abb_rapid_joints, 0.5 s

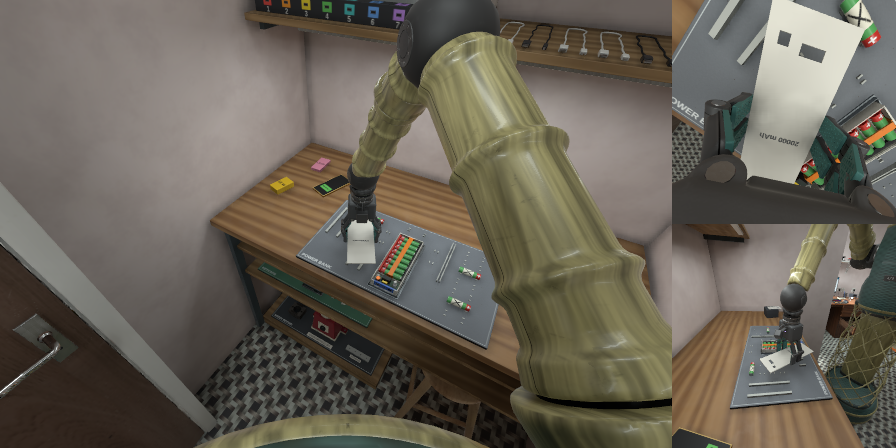R joints 117 -6 4 85 -4 -34 16, 829 -135 78, -2 -2 -100, -11 -99 3, 83. Torso joints 794. Base. Camera 133 -7 796, 72 -5 -69, -7 -100 0
MoveAbsJ [117.1,-5.5,3.8,84.5,-3.8,-33.8,16.4], vmax, fine, tool0;
g_MoveTo 83.4;
Set_torso [793.6];
Set_base [0.0,0.0,0.0];

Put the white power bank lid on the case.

MoveAbsJ [118.2,0.4,8.0,88.7,-17.6,-31.1,-8.4], vmax, fine, tool0;
g_MoveTo 77.7;
Set_base [-0.1,0.0,0.0];
